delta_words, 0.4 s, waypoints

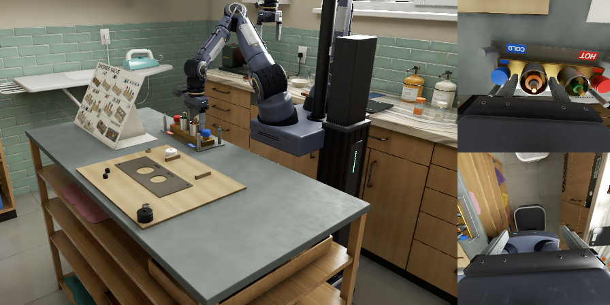R 189 197 1863, 0 100 0, 76 0 65, 110. L -124 493 1476, 0 100 0, -60 0 80, 65. Base. Camera 563, 0 38 92, 100 -1 0

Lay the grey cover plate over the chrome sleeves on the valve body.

R away 1 L left 5 up 5 near 5 tipaway 0 open 5 B501500500
